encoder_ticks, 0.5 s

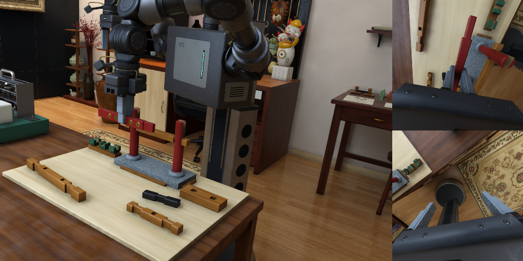R joints 170 22 -143 131 -36 47 -172, 358 -219 1096, 1 0 -100, -1 -100 0, 110. L joints 123 29 -119 107 -70 24 -86, 513 230 950, 1 0 -100, -95 -33 -1, 15. Torso joints 626. Camera 922 1043 1209, -60 -74 -30, -79 61 9
3977,2297,419,3537,1633,2586,86,110,3450,2373,696,3264,1247,2319,1072,15,626

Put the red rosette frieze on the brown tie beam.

3977,2297,419,3536,1633,2587,85,110,3539,2448,761,3488,1230,2365,1229,0,626
